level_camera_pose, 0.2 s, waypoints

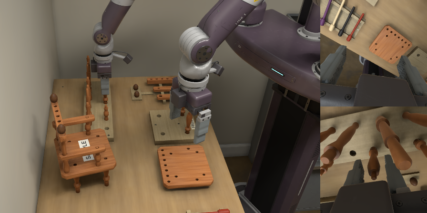R -156 835 1182, 1 100 0, -14 0 99, 40. L 103 617 729, 0 100 0, -53 0 85, 94. Base. Camera 925, 4 61 79, 100 -6 0
R461709546501600500486500599040 L526654432500600500447500585094 B500500500

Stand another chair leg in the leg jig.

R461710546501600499486501599000
